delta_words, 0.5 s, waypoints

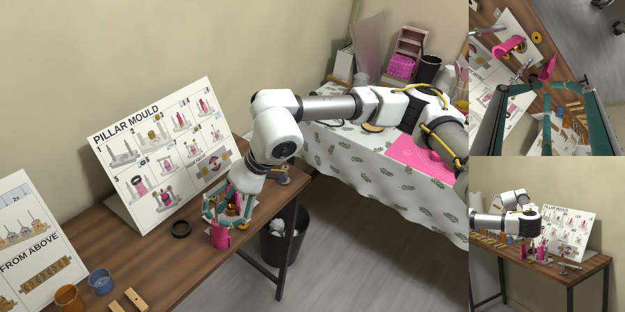R -39 665 551, -42 91 9, -27 -3 -96, 22, tips 0 -17 200, 15 9 199, -15 8 199. Base. Camera 798, 0 65 76, 100 0 0

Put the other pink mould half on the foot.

R down 49 tipaway 0t500500500i500500500m500500500 B500500500
